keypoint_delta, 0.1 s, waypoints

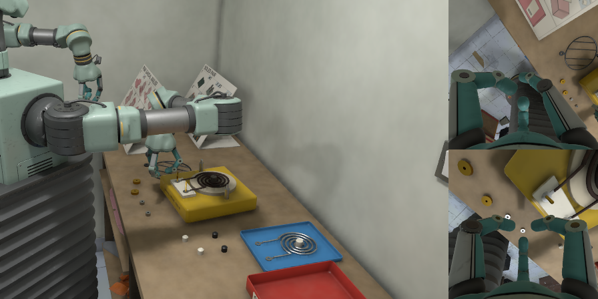R -153 648 1260, 0 100 0, 69 0 -72, 30, tips 0 -23 133, 20 11 132, -19 11 132. L -436 517 1554, 13 97 22, 95 -18 23, 10, tips 0 -1 147, 16 -9 108, -17 -9 108. Base. Camera 756, 3 40 92, 100 -8 0

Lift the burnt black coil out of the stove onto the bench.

R579484523520499507481499493t500501500i500500500m499500499 L501500500504499500495501498t500500500i500500501m500500500 B500500500
